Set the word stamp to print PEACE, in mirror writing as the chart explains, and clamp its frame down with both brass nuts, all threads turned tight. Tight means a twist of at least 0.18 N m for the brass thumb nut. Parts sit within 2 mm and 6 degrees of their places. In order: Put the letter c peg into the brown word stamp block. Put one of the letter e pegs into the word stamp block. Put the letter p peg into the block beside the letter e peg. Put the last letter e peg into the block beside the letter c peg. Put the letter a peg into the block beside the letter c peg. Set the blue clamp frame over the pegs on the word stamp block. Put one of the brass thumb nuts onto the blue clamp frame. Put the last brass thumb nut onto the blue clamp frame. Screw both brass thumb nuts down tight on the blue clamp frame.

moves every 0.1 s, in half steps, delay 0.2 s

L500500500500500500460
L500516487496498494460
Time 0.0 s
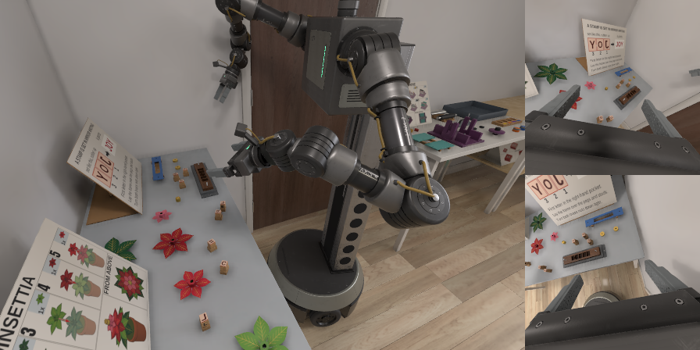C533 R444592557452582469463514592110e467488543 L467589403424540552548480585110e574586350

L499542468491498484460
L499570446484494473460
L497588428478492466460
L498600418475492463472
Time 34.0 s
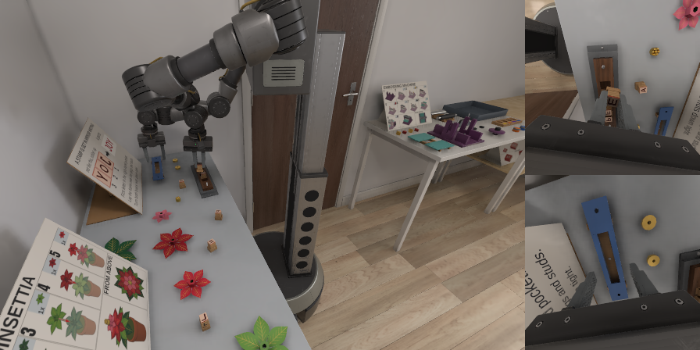C533 R371650510499600499593501536060e448589533 L432639477495600502402495483019e420545421

L506514507500482496500
hold
L500502500
hold
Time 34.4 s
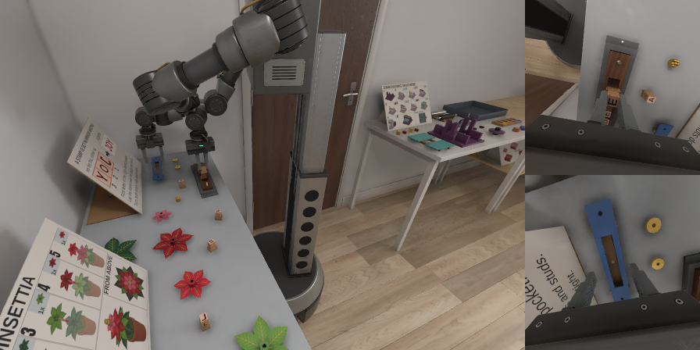C533 R370651511499600500593501536060e444587533 L434643481500600500407500462019e423550427

hold
hold
hold
R500500500501500498500
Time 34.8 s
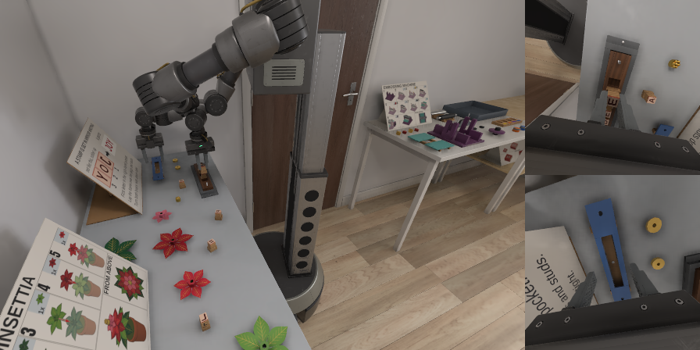C533 R370651511499600500593501536060e444587533 L434643481500600500407500462019e423550427

hold
hold
hold
R503520499 L502522494
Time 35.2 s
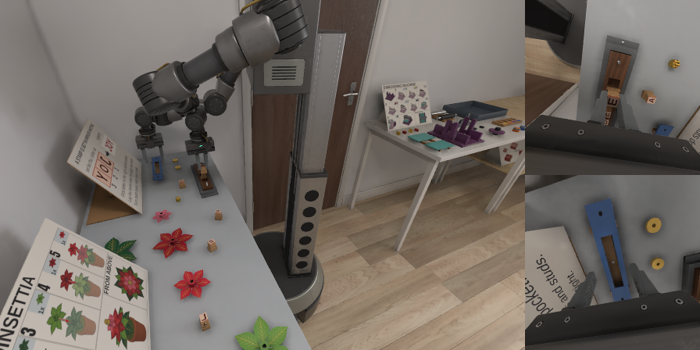C533 R370651511500600500593500536060e444587533 L433643481500600500407500462019e423550427

R504538500 L502542488498500499500
R504546500500498500500 L502546488
R500538500 L502532494
R500524500 L501522498
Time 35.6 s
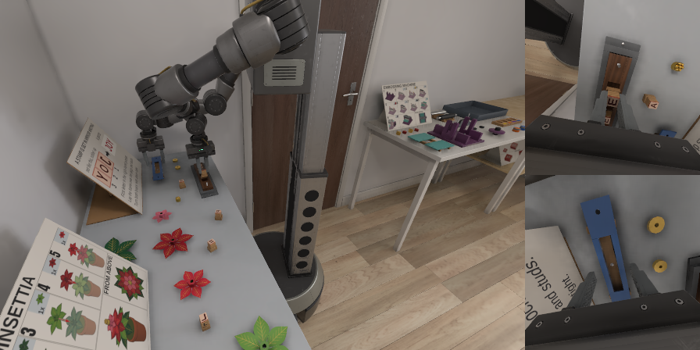C533 R370656511500600500593500536060e443586533 L434648480501600499407500462019e424552426

L502516501
L500510500
hold
L500500500
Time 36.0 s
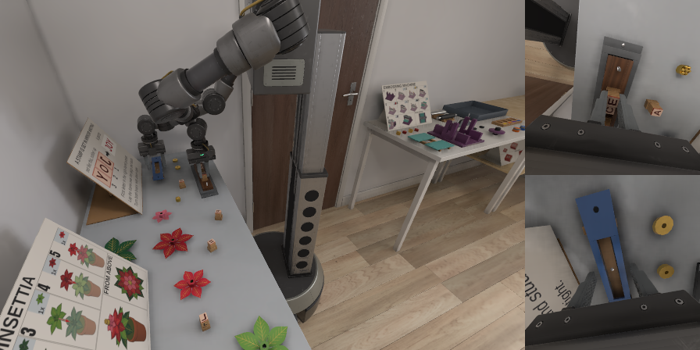C533 R370660511500600500593500537060e442586533 L434653479501600499407500462019e426555426

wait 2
R500502500 L500508500
R500502500500500500460 L500516500500500500513
R500502500500500500460
R500500500500500500460
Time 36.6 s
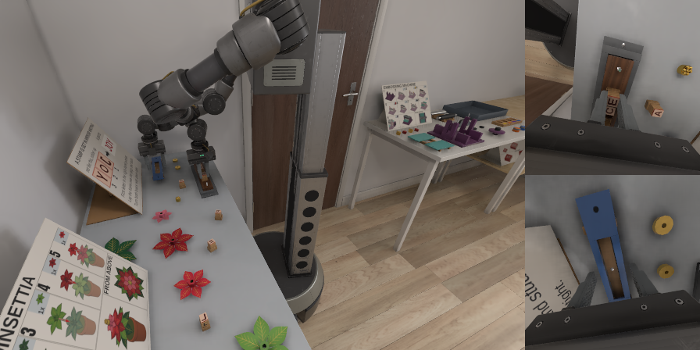C533 R370660511500600500593500537060e442586533 L434653479501600499407500462019e426556426

hold
hold
hold
R500498500500500500460
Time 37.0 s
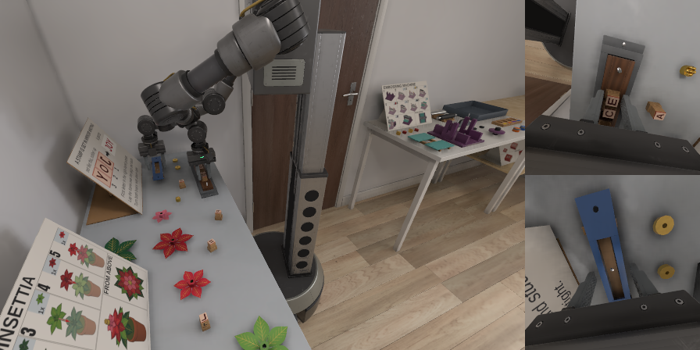C533 R370660511500600500593500537060e442586533 L434655479501600499407500462032e427557427

R500500500500500500460
R500500500500500500490
R500500500500500500490
R500500500500500500490
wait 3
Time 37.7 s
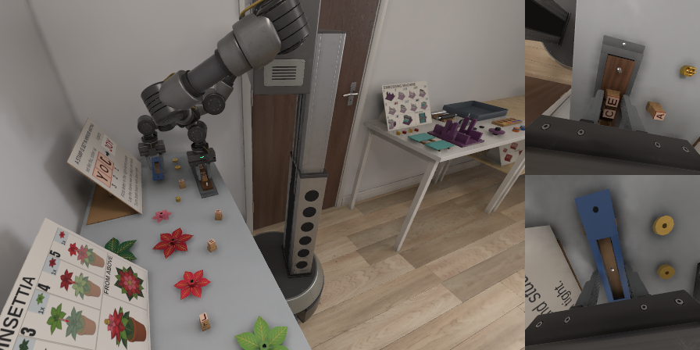C533 R370660511500600500593500537043e442586533 L434655479501600499407500462032e427557427

hold
R502468501 L498476499
R503436499 L492454499500498500500
R508406501 L462448492499496502500e474458488
R517396500 L431460485500494500504
R523404502 L409480481500494500500
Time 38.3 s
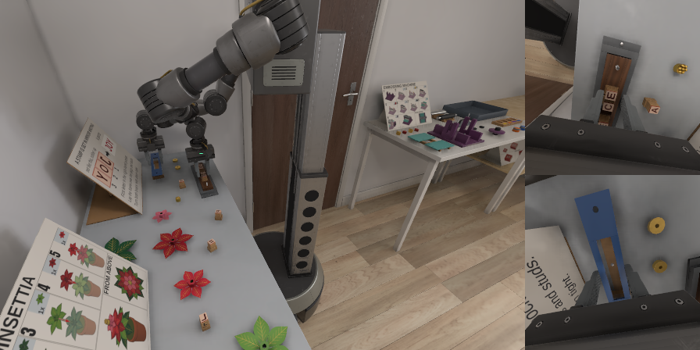C533 R371653511500600500593500537043e444587533 L433649479500600499408500461032e426554426

R525428501 L404500482502494501500
R521464501 L422516486502494501500
R513490500 L442522489
R504502500500500500500 L468520495500498500500
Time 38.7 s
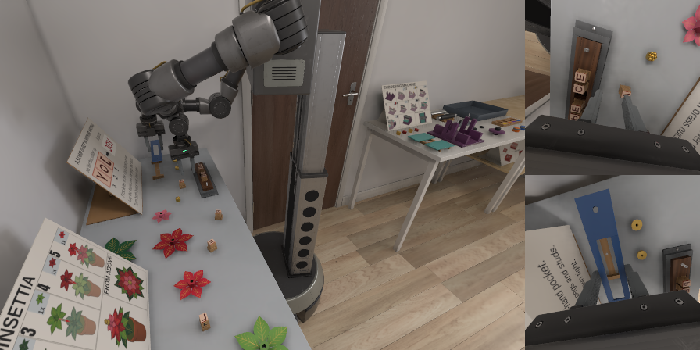C533 R375636511500600500593500537043e449590532 L416647476500600500409500458036e422548423

L484514498
hold
hold
hold
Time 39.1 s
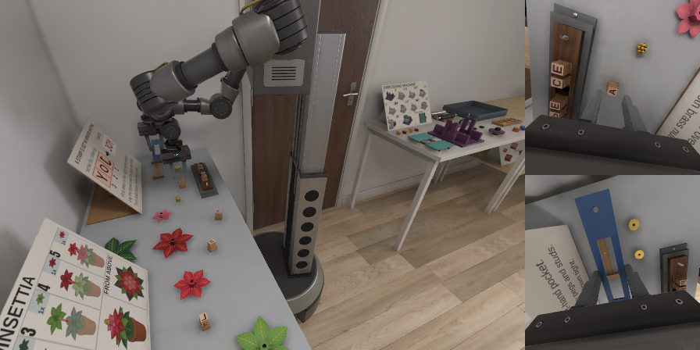C533 R376636511500600500593500537043e450590532 L409650475500600500410500456036e422549424

L501520498
L500540500
L502548501
L500540500
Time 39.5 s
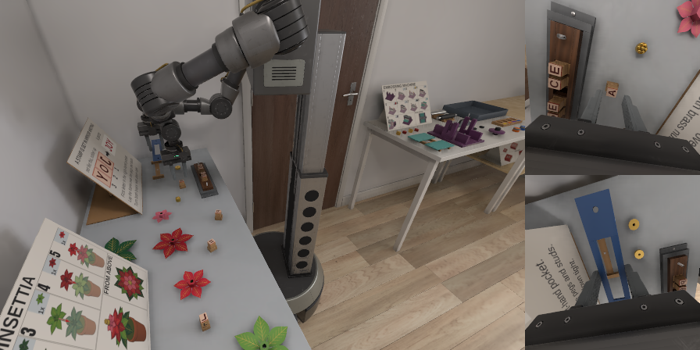C533 R376636511500600500593500537043e450590532 L409652475500600500410500456036e423550425

L500524500
hold
L500500500
L500500500500498500464
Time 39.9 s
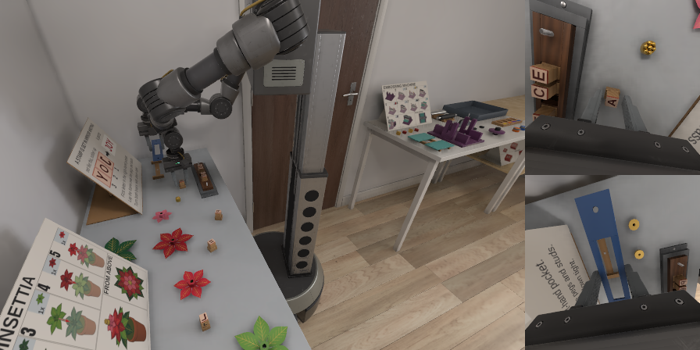C533 R376636511500600500593500537043e450590532 L409659475500600500410500456036e426555427

hold
hold
hold
hold
hold
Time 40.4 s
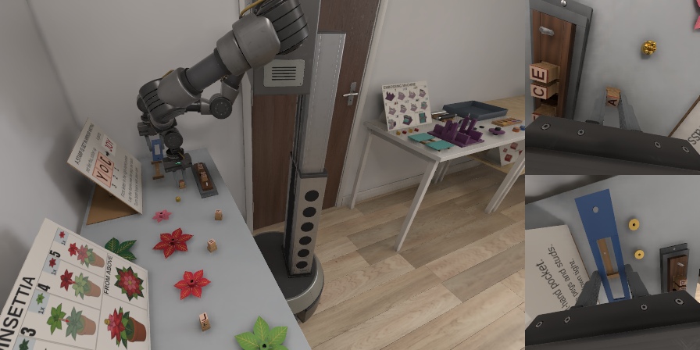C533 R376636511500600500593500537043e450590532 L409659475500600500410500456019e426555428

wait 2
L501466498e485476488
L503434499500508500500e474454478
L505432504500542500500e471444485
L512454507500578500500e478450502
